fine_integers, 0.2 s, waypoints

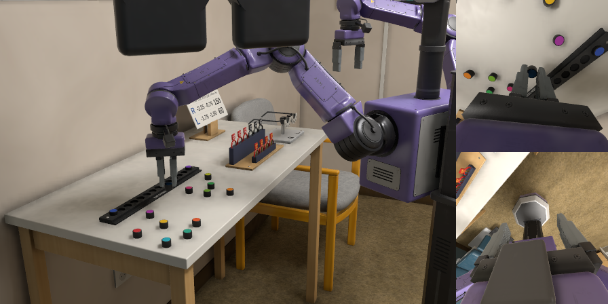R 416 -80 1094, 0 0 -100, 0 -100 0, 94. L 325 663 875, 0 -1 -100, 51 86 -1, 20. Base. Camera -726 1169 1309, 80 -53 -30, -56 -83 -2
41604,-8011,109414,-31406,14,-13,9400,32507,66260,87471,-8245,-30311,169,1951,0,0,0

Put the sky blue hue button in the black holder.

41600,-8012,109416,-31412,16,-4,9400,35039,74786,86011,-13716,-28245,39,0,2,0,4
